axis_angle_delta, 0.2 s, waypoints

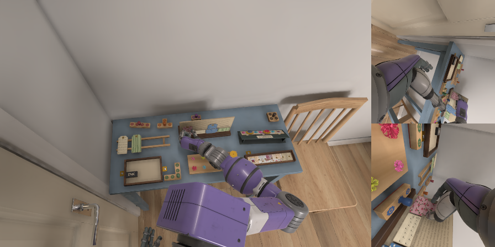R 210 -554 84, 36 -84 -41, 92 39 2, 18, tips 15 23 124, 16 66 125, 7 45 63, -10 43 56. L 211 -111 64, 1 -99 14, -58 11 81, 96, tips 15 12 123, 21 -106 124, 4 -106 125, -13 -107 122. Base. Camera 89 -126 979, 14 -46 -88, -96 -29 0

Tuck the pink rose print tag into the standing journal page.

right position: 0.0 0.0 -0.6; rotation: 0.57 0.68 0.46 0.1; gripper: 0.3; thumb: 0.1 1.9 -0.5; index: 0.2 -1.8 -0.6; middle: 0.0 0.0 0.0; ring: 0.0 0.0 0.0
left position: 0.0 0.0 0.0
base: 0.0 0.0 0.0
